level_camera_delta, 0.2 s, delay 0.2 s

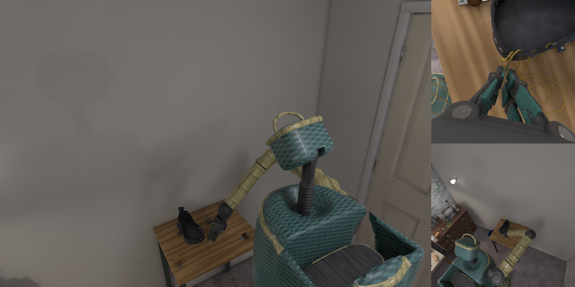R -88 1242 1210, -39 92 3, 7 0 100, 8. Camera 1313, -2 45 89, 100 5 0

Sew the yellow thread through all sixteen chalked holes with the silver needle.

R499498500500500500492
